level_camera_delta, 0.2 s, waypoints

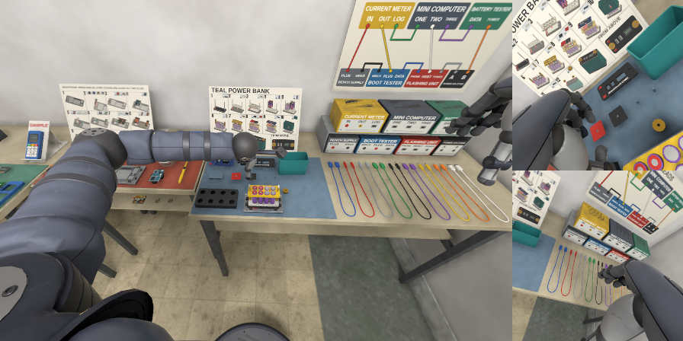R 316 181 223, 0 100 0, 34 0 94, 96, tips 15 -12 123, 21 106 124, 4 106 125, -13 107 122, -28 104 102. L -24 508 496, -7 100 0, -5 0 -100, 20, tips 17 -22 106, 17 -72 106, 6 -43 72, -10 -40 64, -21 -39 58. Base. Camera 621, 0 71 70, 100 0 0

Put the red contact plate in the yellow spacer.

R500500500 L470517535501500503509t499506500i499494501m500500503r500500502l500500502 B500500500
